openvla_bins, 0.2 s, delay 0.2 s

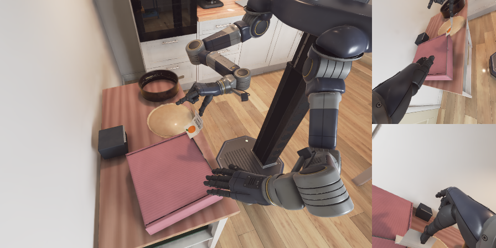R 15 -60 705, -62 70 36, -72 -34 -60, 76, tips 15 -17 120, 15 106 124, 6 44 74, -10 40 66, -21 39 59. L 159 203 512, 7 69 72, 82 37 -43, 28, tips 56 -104 74, 27 -143 97, 4 -150 106, -18 -145 97, -40 -123 85. Base. Camera 694, -4 -67 -74

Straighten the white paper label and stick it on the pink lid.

128 128 128 128 128 128 203 128 128 128 128 128 128 128 128 128 128 128 128 128 128 128 128 128 128 128 128 128 74 128 128 128 128 128 128 128 128 128 128 128 128 128 128 128 128 128 128
